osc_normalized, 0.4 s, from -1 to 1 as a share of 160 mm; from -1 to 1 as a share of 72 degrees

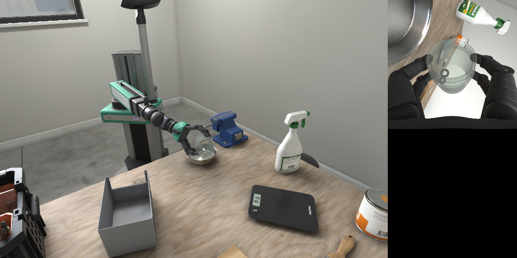R 550 629 125, 33 90 -28, -31 38 87, 66, tips 19 -42 146, 18 40 146, -18 41 146, -18 -44 147. Camera 1403 780 642, -87 -19 -46, -19 98 -5

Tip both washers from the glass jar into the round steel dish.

[-0.064, 0.027, -0.004, -0.069, -0.187, 0.059, 0.19, 0.000, 0.000, 0.000, 0.000, 0.000, 0.000, 0.000, 0.000, 0.000, 0.000, 0.000, 0.000]
